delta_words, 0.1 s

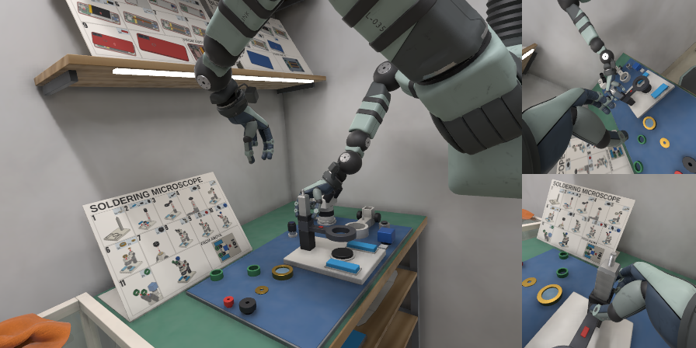R 102 285 835, -37 81 -45, -77 1 64, 27, tips 13 12 104, 13 67 106, 5 37 62, -9 34 55. L -12 76 647, 0 100 0, -59 0 -81, 42, tips 13 -12 104, 20 -67 105, 5 -67 105, -8 -34 55. Base. Camera 420, -2 18 98, 99 11 0

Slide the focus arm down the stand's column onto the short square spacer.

R right 3 up 7 away 3 open 1t500499500i500500500m500500500r500500500 L right 0 open 1t500500500i500500500m500500500r500500499 B500500500
